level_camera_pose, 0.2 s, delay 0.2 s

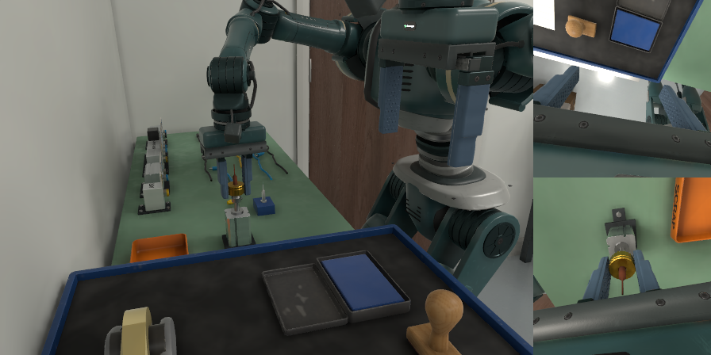R -67 308 717, -1 100 0, -95 -1 -32, 31. L 154 124 414, 0 100 0, -28 0 96, 110. Base. Camera 424, -1 37 93, 100 3 0
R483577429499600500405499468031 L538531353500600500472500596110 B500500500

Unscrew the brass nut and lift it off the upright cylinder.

R483577429499600500426500433000
